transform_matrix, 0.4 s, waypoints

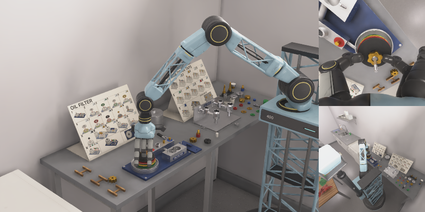R 616 -477 84, 0 1 -100, 78 62 1, 48, tips 0 -34 157, 30 124 157, 0 37 160, -30 125 157. Base. Camera 2009 850 1209, -68 -60 -41, -67 75 1
matrix: -0.622 0.783 0.002 0.616 0.783 0.622 0.008 -0.477 0.005 0.007 -1.000 0.084; gripper: 0.048; thumb: 0.000 -0.034 0.157; index: 0.030 0.124 0.157; middle: 0.000 0.037 0.160; ring: -0.030 0.125 0.157
base: 0.000 0.000 0.000

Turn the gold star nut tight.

matrix: -0.619 0.785 0.003 0.613 0.785 0.619 0.007 -0.514 0.004 0.006 -1.000 0.084; gripper: 0.045; thumb: 0.000 -0.036 0.158; middle: 0.000 0.033 0.160; ring: -0.030 0.124 0.158
base: 0.000 0.000 -0.001
